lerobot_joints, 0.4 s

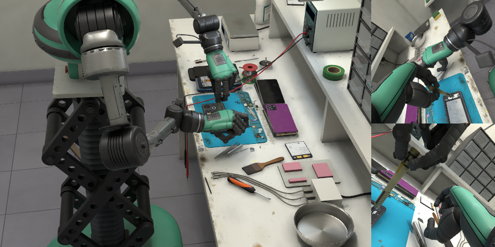R joints 8 40 -67 108 119 62 -79, 399 -95 817, 62 1 -79, 79 2 62, 16, tips 17 25 106, 17 68 107, 6 44 74, -10 41 66, -21 39 60. L joints 56 47 -85 118 59 -44 -5, 349 10 891, 6 -2 -100, -25 97 -3, 5, tips 15 -38 124, 24 -57 125, 6 -58 124, -10 -43 56, -22 -42 51. Torso joints 342. Base. Camera 75 -1509 1888, 9 81 -58, 99 -12 -1
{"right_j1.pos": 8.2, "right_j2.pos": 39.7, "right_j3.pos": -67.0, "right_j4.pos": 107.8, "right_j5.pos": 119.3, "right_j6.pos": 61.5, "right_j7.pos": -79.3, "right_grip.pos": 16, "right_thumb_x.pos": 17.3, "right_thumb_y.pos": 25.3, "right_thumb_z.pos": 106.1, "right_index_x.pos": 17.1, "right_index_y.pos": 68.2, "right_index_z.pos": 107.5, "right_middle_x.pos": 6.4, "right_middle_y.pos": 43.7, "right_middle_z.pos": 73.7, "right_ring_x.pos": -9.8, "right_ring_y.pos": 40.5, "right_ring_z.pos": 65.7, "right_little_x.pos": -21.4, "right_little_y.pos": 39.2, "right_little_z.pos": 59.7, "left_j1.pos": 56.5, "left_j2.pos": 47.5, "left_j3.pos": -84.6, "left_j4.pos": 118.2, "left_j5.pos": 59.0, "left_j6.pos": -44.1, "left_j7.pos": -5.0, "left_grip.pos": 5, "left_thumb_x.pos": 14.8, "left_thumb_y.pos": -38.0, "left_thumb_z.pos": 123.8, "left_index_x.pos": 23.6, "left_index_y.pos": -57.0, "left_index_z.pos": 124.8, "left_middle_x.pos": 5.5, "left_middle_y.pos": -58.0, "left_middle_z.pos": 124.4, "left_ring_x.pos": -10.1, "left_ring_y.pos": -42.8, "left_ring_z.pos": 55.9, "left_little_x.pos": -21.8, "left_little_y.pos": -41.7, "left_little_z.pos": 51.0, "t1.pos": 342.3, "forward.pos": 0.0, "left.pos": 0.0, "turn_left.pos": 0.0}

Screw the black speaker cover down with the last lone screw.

{"right_j1.pos": 8.2, "right_j2.pos": 39.7, "right_j3.pos": -67.0, "right_j4.pos": 107.9, "right_j5.pos": 119.3, "right_j6.pos": 61.5, "right_j7.pos": -79.3, "right_grip.pos": 16, "right_thumb_x.pos": 17.4, "right_thumb_y.pos": 24.8, "right_thumb_z.pos": 106.7, "right_index_x.pos": 17.3, "right_index_y.pos": 68.3, "right_index_z.pos": 107.9, "right_middle_x.pos": 6.4, "right_middle_y.pos": 43.7, "right_middle_z.pos": 73.8, "right_ring_x.pos": -9.8, "right_ring_y.pos": 40.6, "right_ring_z.pos": 65.9, "right_little_x.pos": -21.3, "right_little_y.pos": 39.4, "right_little_z.pos": 59.5, "left_j1.pos": 61.8, "left_j2.pos": 43.7, "left_j3.pos": -86.1, "left_j4.pos": 108.9, "left_j5.pos": 87.5, "left_j6.pos": -48.2, "left_j7.pos": -44.6, "left_grip.pos": 0, "left_thumb_x.pos": 15.5, "left_thumb_y.pos": -48.0, "left_thumb_z.pos": 120.6, "left_index_x.pos": 22.5, "left_index_y.pos": -50.9, "left_index_z.pos": 122.6, "left_middle_x.pos": 5.6, "left_middle_y.pos": -53.7, "left_middle_z.pos": 122.5, "left_ring_x.pos": -10.6, "left_ring_y.pos": -42.3, "left_ring_z.pos": 56.5, "left_little_x.pos": -21.2, "left_little_y.pos": -41.0, "left_little_z.pos": 51.2, "t1.pos": 342.3, "forward.pos": -0.1, "left.pos": 0.0, "turn_left.pos": 0.0}
